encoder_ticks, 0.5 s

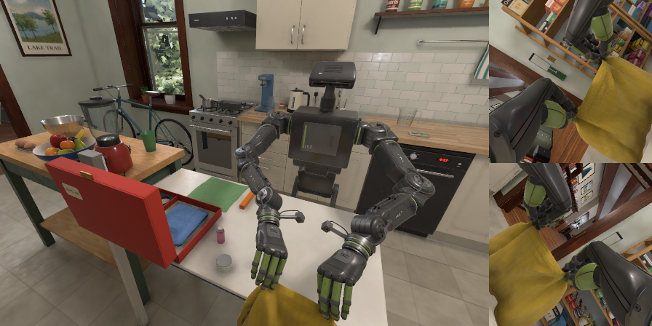R joints 76 10 -76 53 25 -28 31, 768 -12 965, 61 1 -80, 68 51 52, 0, tips 13 39 125, 25 49 125, 2 51 127, -13 47 122, -28 49 109. L joints 73 24 -73 59 40 -23 15, 770 121 961, 60 -1 -80, -68 52 -52, 0, tips 10 -38 124, 19 -48 125, 4 -52 128, -13 -47 121, -28 -49 110. Torso joints 393. Base. Camera 1110 73 1469, -81 -37 -45, -41 91 1
2908,2166,1184,2649,2333,1729,2406,0,13,39,125,25,49,125,2,51,127,-13,47,122,-28,49,109,2884,2321,1219,2720,2504,1782,2213,0,10,-38,124,19,-48,125,4,-52,128,-13,-47,121,-28,-49,110,393,0,0,2048

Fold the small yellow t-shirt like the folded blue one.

2825,2164,1224,2656,2192,1757,2468,0,17,63,115,20,36,119,4,40,123,-13,47,122,-27,49,109,2803,2319,1251,2727,2366,1822,2290,0,18,-62,115,20,-37,120,4,-41,122,-13,-47,122,-28,-49,110,392,0,0,2048
